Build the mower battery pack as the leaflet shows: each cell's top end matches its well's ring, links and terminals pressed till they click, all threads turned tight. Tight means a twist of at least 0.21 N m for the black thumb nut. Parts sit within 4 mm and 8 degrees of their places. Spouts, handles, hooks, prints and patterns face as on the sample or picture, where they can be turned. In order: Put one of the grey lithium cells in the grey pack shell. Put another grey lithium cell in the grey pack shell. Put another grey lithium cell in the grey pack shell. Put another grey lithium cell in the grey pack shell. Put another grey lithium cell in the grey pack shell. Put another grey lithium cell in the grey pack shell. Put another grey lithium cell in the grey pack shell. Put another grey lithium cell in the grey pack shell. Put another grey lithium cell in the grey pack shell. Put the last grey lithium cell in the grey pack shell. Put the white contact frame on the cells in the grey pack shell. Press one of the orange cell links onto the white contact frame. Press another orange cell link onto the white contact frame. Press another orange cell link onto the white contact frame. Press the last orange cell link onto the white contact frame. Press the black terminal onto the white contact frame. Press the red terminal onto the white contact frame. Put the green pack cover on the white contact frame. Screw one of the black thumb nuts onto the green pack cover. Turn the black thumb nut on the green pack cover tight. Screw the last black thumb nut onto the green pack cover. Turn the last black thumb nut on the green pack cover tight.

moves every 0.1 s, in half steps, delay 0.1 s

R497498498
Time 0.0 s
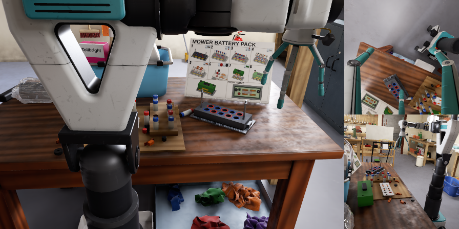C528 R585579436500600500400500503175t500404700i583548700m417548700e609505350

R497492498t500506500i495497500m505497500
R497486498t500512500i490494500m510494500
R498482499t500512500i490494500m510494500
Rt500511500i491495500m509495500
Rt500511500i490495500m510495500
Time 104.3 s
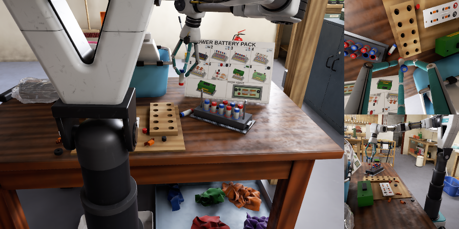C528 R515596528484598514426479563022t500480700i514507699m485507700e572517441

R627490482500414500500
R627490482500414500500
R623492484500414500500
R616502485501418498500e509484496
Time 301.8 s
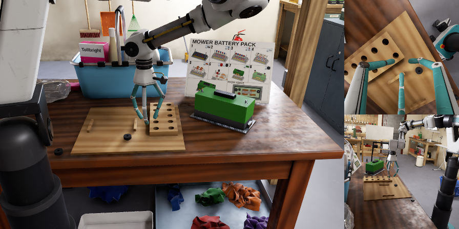C528 R474627481501600499411501454046t500471700i526514699m474515700e544513440

R420538455501498503500
R452530474
hold
R492508493
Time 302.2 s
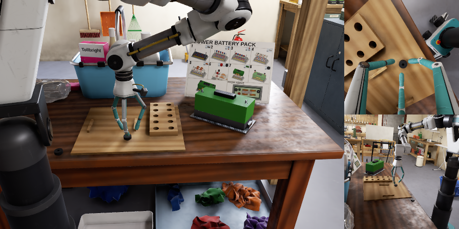C528 R459633473500600500412500453046t500471700i526514699m474515700e536522445

hold
hold
hold
hold
hold
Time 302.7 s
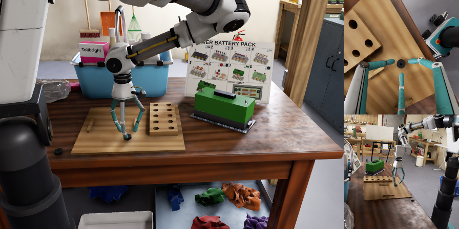C528 R458635472500600500412500453046t500471700i526514699m474515700e536522446

R499508502t500501500m501499500
R498520503501500498500t500505499i494497499m507496498
R498530503t500502500i498500500m502499500
R497530501t500502500i497499500m503498500
R498520499t500507498i492495498m508495498
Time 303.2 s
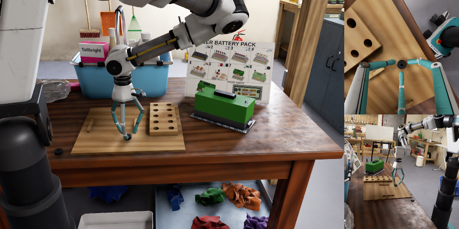C528 R458637473500600500412500453038t500474699i522513699m478512699e535524446

Rt500502500i498498500m503498500
Rt500498501i502501501m497502501
hold
hold
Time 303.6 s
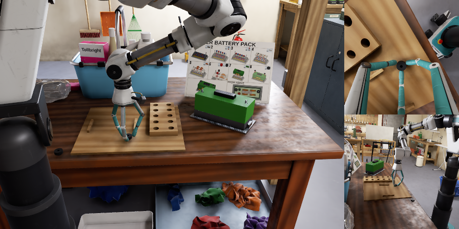C528 R458640473500600500412500453033t500476699i520511699m481511699e534525446

hold
R499498497t500506500i496498500m505497500
hold
Rt500506500i496497500m505497500
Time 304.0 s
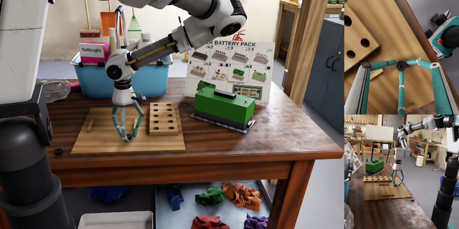C528 R458640473500600500412500453033t500477700i520512699m480511700e534525446

Rt500506500i496497500m505497500
Rt500506500i496498500m505497500
Rt500503499i497498499m504498499
Rt500507497i490494496m510494496
Rt500512495i484490494m516490493
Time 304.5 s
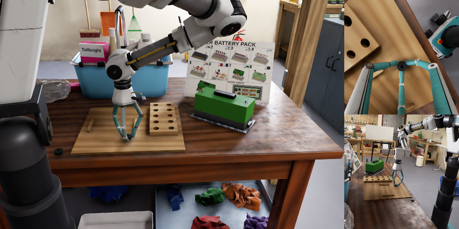C528 R458640473500600500412500453026t500482700i518511700m483510701e534525446

Rt500514495i482490493m518489492
hold
hold
R504482498
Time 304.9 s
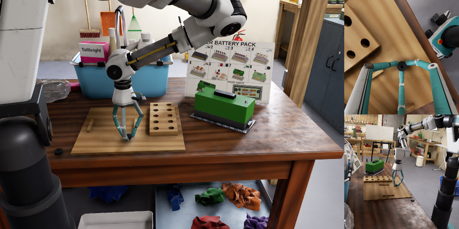C528 R458640473500600500412500453024t500483699i517510699m484509699e534525446

R515468502500498500500
R549456508500490500500e539452477
R586454516500480500500
R619454523500472500500
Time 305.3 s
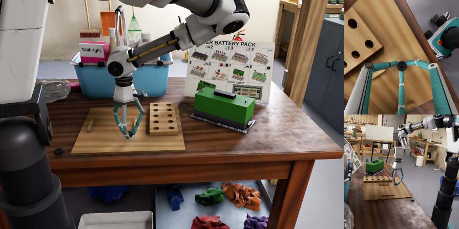C528 R460637473500600500413500451024t500483699i517510699m484509699e536522445

R640454527500468500500
R651452531500466500500
R654452530500464500500
R656452531500464500500
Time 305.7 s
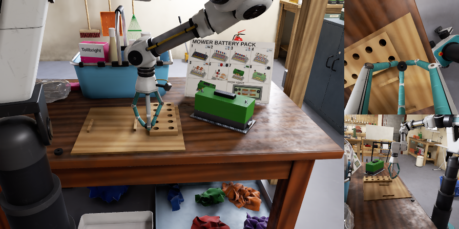C528 R481630478500600500422500438024t500483699i517510699m484509699e548511435

R654452530500464500500
R656452531501464498500
R654452530501464498500
R654450530501464498500
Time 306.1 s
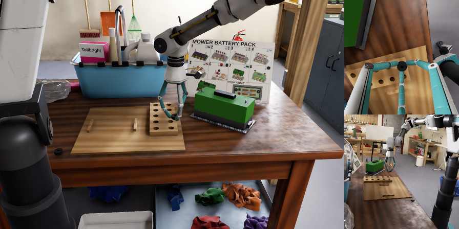C528 R506623483500600500436500423024t500483699i517510699m484509699e556501422

R655452529501464498500
R654450530501462498500
R654452530501462498500
R654452530500462500500
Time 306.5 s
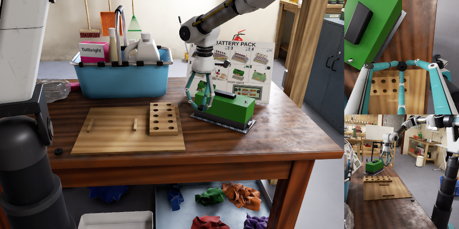C528 R532615488500600500452500412024t500483699i517510699m484509699e559495414

R654452530500464500500
R644456527500464500500
R629462525501466498500
R597480517501476498500
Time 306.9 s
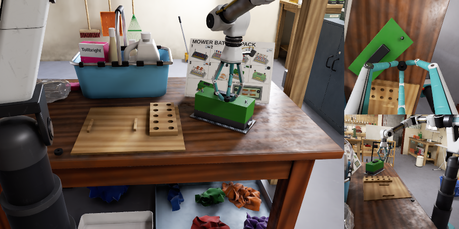C528 R553609493500600500469500405023t500483699i517510699m484509699e560493411

R564498510499486497500t500512496i482489493m518491493
hold
R512504500
hold
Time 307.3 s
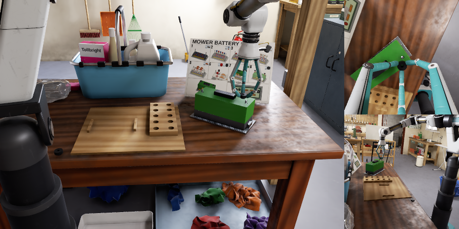C528 R570607496500600500481500402023t500483699i517510699m485509699e560493412

hold
hold
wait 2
R503500499502500501500
R509504501
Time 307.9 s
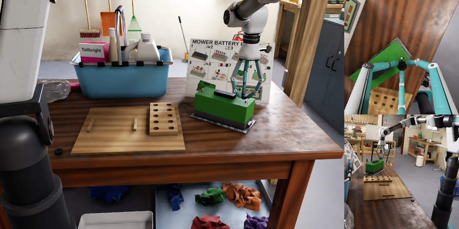C528 R570607496501600500482500402023t500483699i517510699m485509699e560494413

R515506502
R515506502
hold
hold
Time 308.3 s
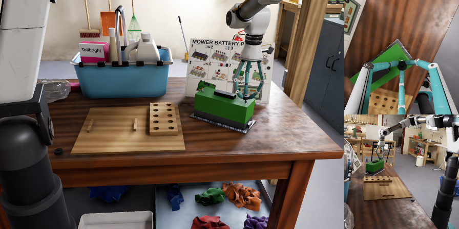C528 R573609497500600500482500402023t500483699i517510699m485509699e559494414

R499498497
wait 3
R497502498
R497506498
R498510496
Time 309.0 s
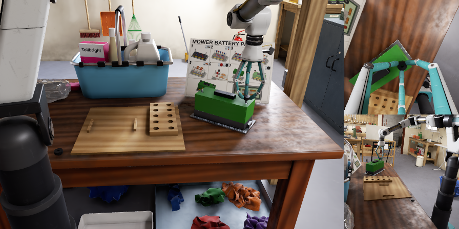C528 R573609497500600500482500402023t500483699i517510699m485509699e559494414

R499510497
R498512496t500510498i484492494m515492495
R497510498t500508498i486494495m512494496
R498506496
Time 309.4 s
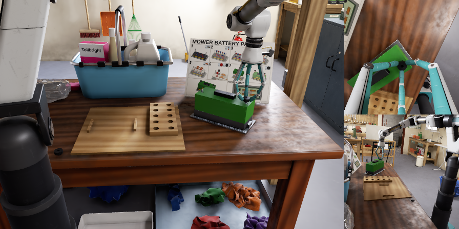C528 R573611497500600500482500402024t500483699i517509699m485509699e559495415

Rt500509497i483492494m513493495
R498496496t500512496i481491493m516491494
hold
hold
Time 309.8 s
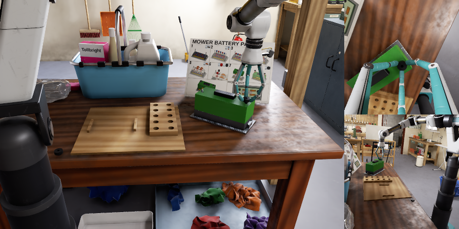C528 R573612497500600501482501402024t500483699i517510699m485509699e559495415

hold
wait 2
R497496498499524502500t500508498i486494495m511494496
R497496498499552502500
R497498498500592500500i485494495
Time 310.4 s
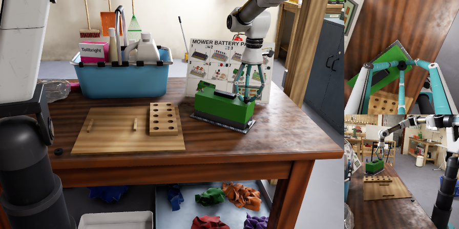C528 R573611497500600500479500402024t500483699i518509699m485509699e559495415

R498498499500622500500
R498496499500644500500t501509497i482493494m512492495
R498496499500654500500t501511497i481492494m514491495
R498498499500656500500t501512496i479491492m516490494
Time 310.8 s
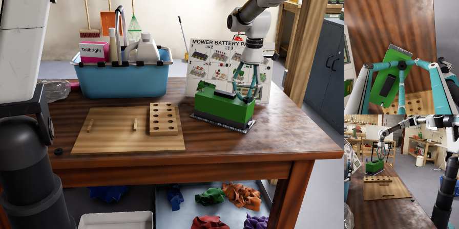C528 R573611497500600500429500430024t500482699i518509699m485509699e559495415

R498498499500658500500t501512496
R498496499500658500500t501512496
R498496499500658500500i480492493
R498496499500658500500
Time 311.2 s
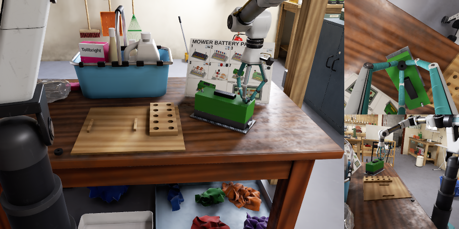C528 R574612497500600500400500509024t500482699i517509699m485509699e559495416

R499496497500658500500
R499496497500658500500
R499496497502658501500
R499498497502658501500
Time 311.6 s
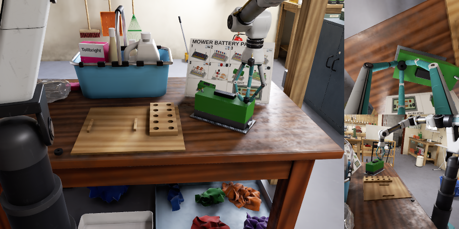C528 R574612497500600500443500582024t500482699i517509699m485509699e559495416

R499496497502658501500
R499496497500658500500
R499496497499658502500
R498496496499658502500
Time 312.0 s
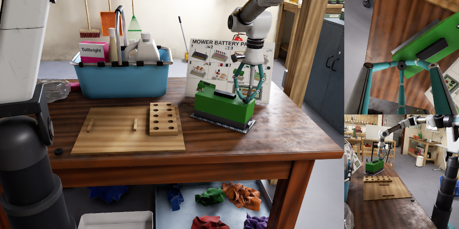C528 R574612497500600500527500596024t500482699i517509699m485509699e559495415

R498496496500658500500
R498496496500658500500
R497498498500656500500
R497498498500656500500
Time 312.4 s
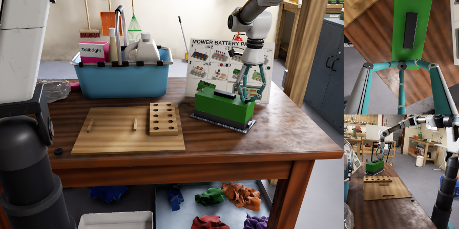C528 R574612497499600500591500542024t500482699i517509699m485509699e559494415

R497498498500658500500
R497496498500658500500
R497496498500652500500
R497496498500624500500
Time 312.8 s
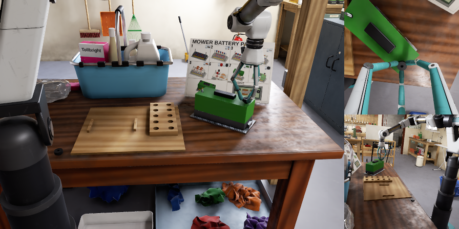C528 R573612497500600500590501457024t500482699i517510699m485509699e559494415

R497496498500590500500
R497496498500564500500
R498496496500546500500
R498496496500530500500
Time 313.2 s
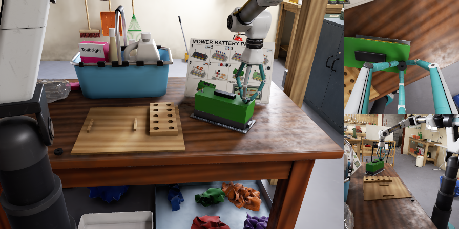C528 R573612497500600501551501414024t500483699i517510699m485509699e559494415

hold
hold
hold
hold
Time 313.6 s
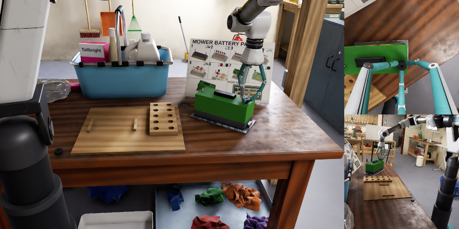C528 R573612497500600501540501408024t500482699i517510699m485509699e559494415

R498496496500496500500t501509498i485493495m512493496
R498496496500490500500t500503500i495498499m504498499
R498498496500470500500t500499500i501500500m499500500
R497498498500444500500i501501500m499501500
R497498498500408500500t500498500i501501500m499501500
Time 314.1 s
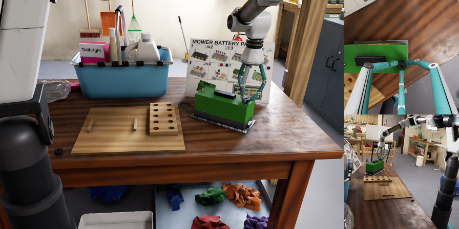C528 R573612497499600500545501410026t500481699i518510699m484509699e559494415

R497498498501376498500t500498500i502501500m498502500
R499498497503356499500t500497500i502500500
R499498497503346499500
R500498496500344500500m498501500
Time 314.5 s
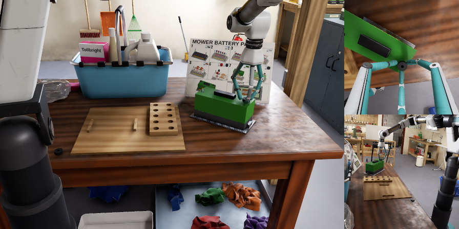C528 R573612497500600500587500451031t500478699i520512699m481511699e559494416

R499498497500344500500t500499500m498501500
R499498497500344500500t500499500
R498498499502342501500t500499500
R498498496503342499500
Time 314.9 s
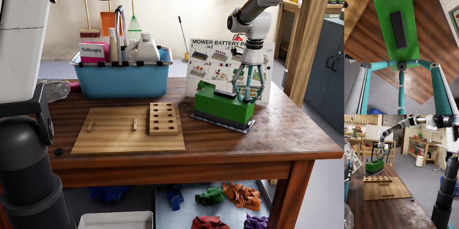C528 R573612497499600500594500534034t500477699i521512699m479512699e559494416

R498498496501342498500
R499496497501342498500
R499496497501342498500
R498496499500342500500
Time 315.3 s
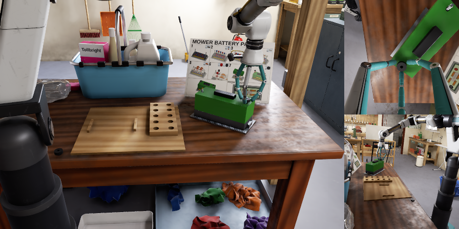C528 R573612497500600501534500594035t500476699i521512699m479512699e559494416

R498496496500342500500
R498496496500342500500
R498498496501344498500
R499498497503344499500
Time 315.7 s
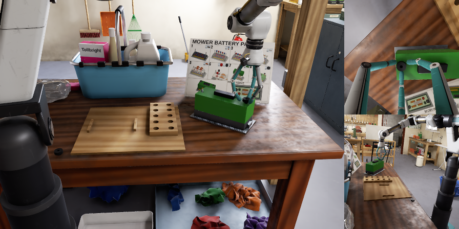C528 R573612497499600500450500586035t500476699i521512699m479512699e559494416

R499496497503342499500
R498496496500342500500
R498496496501342498500
R497498498501342498500
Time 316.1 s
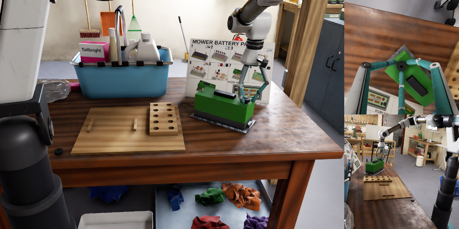C528 R573612497499600501402499517035t500476699i521512699m479512699e559494416

R498498496501342498500
R498496496500342500500
R498496496500348500500
R498496499502372501500
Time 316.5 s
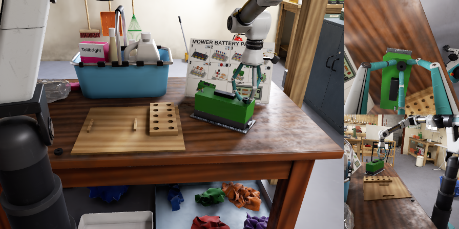C528 R573612497500600500424500435035t500476699i521512699m479512699e559494416

R498496499503400499500
R499496497503428499500
R498496496501448498500
R498496496500468500500
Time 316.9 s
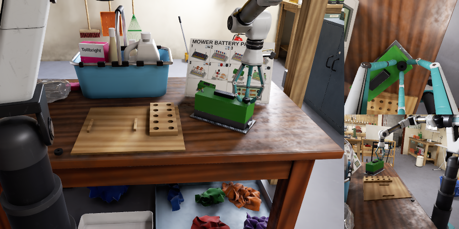C528 R573612497499600501476501403035t500476699i521512699m479512699e559494416

hold
R498498496500494500500
hold
hold
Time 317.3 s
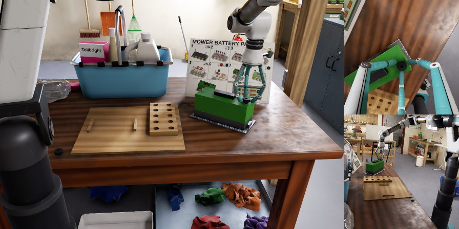C528 R573612497499600501490500400035t500476699i521512699m479512699e559494416

R499496497
R499496497500502500500t500504500i496498500m504498500
R499496497500506500500
R497496498500520500500t500504500m504498500
R497496498500542500500t500504500i496498500m504498500
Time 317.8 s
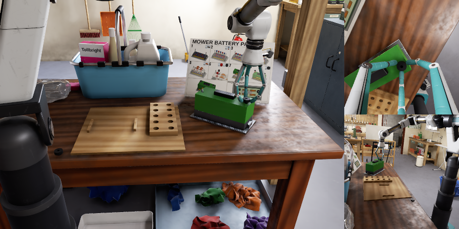C528 R573612497499600500489500401029t500479699i518510699m482510699e559494416

R497498498500574500500t500505500i500501500m504497500
R498498496500608500500t500502499i496498499m503497499
R498498496500634500500t500507497i488495496m509493496
R498496496500650500500t500509496i485493495m511492495
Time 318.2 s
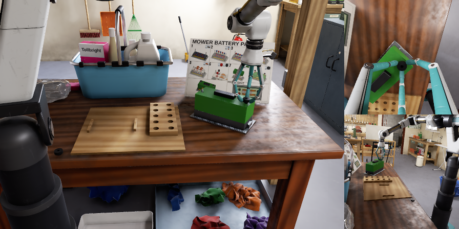C528 R573612497499600501457500410026t500481700i519510700m484510700e558494416

R499496497499656502500i487494496
R499496497499658502500
R498496496499658502500t500509498
R498496496498658499500
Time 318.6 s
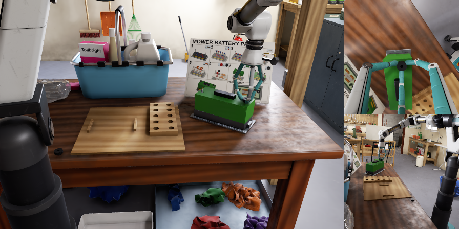C528 R573612497499600501404499472024t500481698i517509699m485509699e558494416

R498496496498656499500
R498496496500656500500
R498496496500658500500
R498496496500658500500
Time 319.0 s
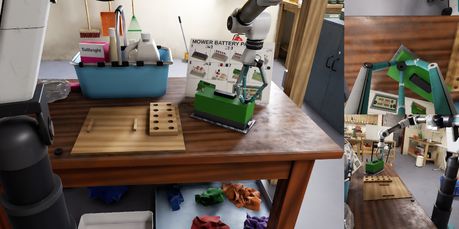C528 R574613497500600500416500555024t500481699i517509699m484509699e558494416

R497496498499658502500
R497496498499658502500
R497496498499658502500
R497496498500658500500
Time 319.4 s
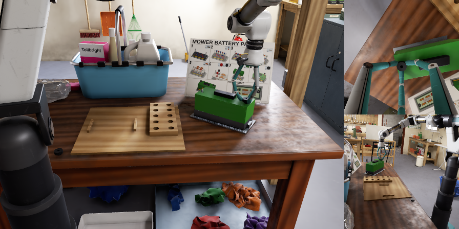C528 R574613497500600500478500597024t500481699i516509699m484509699e558494416

R497496498500658500500
R497496498500658500500
R497496498500658500500t500510497i487493495m514492495
R497496498500658500500t500511496i486492494m516491494
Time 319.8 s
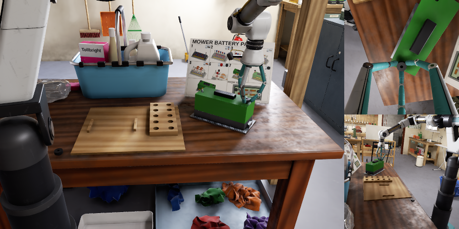C528 R574613497500600500569500572024t500481699i516509699m484509699e558494417

R497496498500658500500t500513496i484490494m518490493
R497496498500658500500
R497496498500658500500
R499496497500658500500t500512497
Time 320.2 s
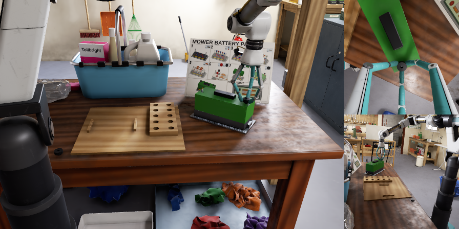C528 R573613497500600500600500494024t500482698i516509699m484510699e558494417

R499496497500642500500
R499496497500618500500t500509498i485492495m514490495
R499496497500588500500t500507498i488494496m511492496
R498496496500566500500
